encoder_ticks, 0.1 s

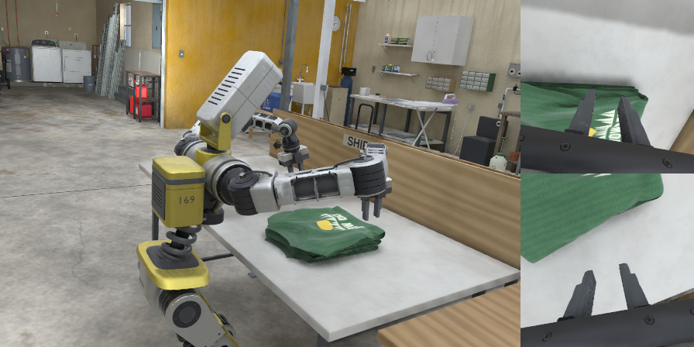R joints 113 43 -106 94 -78 79 -38, 507 -193 980, 17 7 -98, 98 -5 17, 33. L joints 121 50 -115 105 -82 71 140, 491 215 980, 30 -7 -95, 95 -4 30, 31. Torso joints 346. Base. Camera -463 -1200 1465, 47 84 -27, 88 -46 8
3335,2534,839,3113,1159,2951,1611,33,3428,2613,736,3245,1111,2852,3638,31,346,0,0,2048

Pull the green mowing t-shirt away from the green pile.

3337,2552,827,3098,1215,2953,1625,33,3425,2671,740,3292,1093,2812,3586,34,346,0,0,2048
